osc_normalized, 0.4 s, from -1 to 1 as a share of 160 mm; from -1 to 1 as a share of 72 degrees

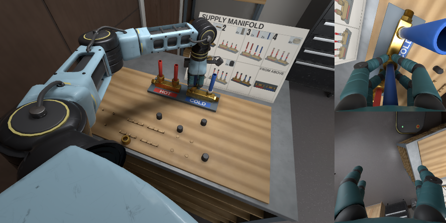R 447 -320 360, 0 0 -100, 0 100 0, 112, tips 19 -66 131, 19 66 131, -19 66 131, -19 -66 131. L 545 317 89, 0 -1 -100, -74 -68 0, 4, tips 19 10 130, 19 -11 130, -19 -9 129, -19 9 130. Base. Head 44 53. Camera 107 52 564, 43 42 -80, 69 -72 0

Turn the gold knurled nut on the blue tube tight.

[0.000, 0.000, 0.000, 0.000, 0.000, 0.000, -1.00, 0.000, 0.000, 0.000, 0.000, 0.000, 0.000, 0.000, 0.000, 0.000, 0.000, 0.000, 0.000, 0.001, 0.001, -0.002, -0.004, -0.005, -0.538, 1.00, 0.000, 0.000, 0.000, 0.000, 0.000, 0.000, 0.000, 0.000, 0.000, 0.000, 0.000, 0.000, 0.000, 0.000, 0.000, 0.000, 0.000]
